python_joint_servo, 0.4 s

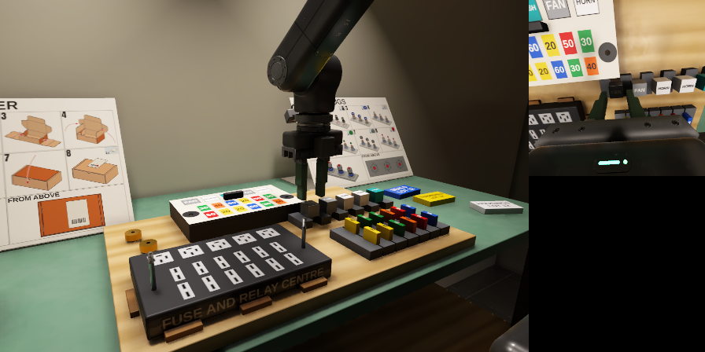R joints -12 42 93 0 45 14, 534 32 86, 0 0 -100, -3 -100 0, 35. Torso joints 466. Camera 71 415 270, 83 -50 -25, -51 -86 0
arm.servo_j([-0.206, 0.732, 1.623, -0.005, 0.788, 0.243])
arm.gripper.move(0.035)
torso.move(0.466)

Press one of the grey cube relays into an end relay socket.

arm.servo_j([-0.207, 0.782, 1.630, -0.005, 0.731, 0.244])
